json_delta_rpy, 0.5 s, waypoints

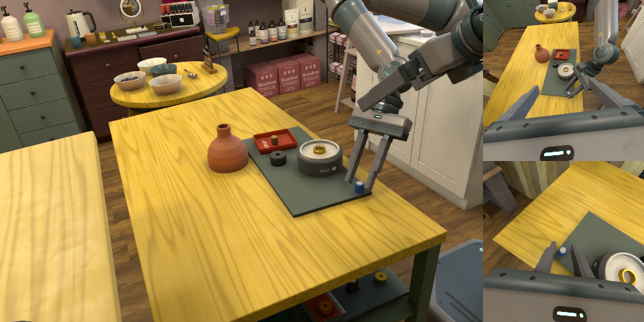R 588 -108 41, 56 25 -79, 41 -91 0, 39. L 586 -27 284, 10 -74 -67, -99 -13 0, 128. Camera 1079 499 568, -28 -82 -51, -91 39 -12

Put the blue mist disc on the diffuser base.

{"right": {"position": {"x": 0.0, "y": 0.4, "z": -0.3}, "grip": 0.00}, "left": {"position": {"x": 0.3, "y": -0.2, "z": -0.2}}}
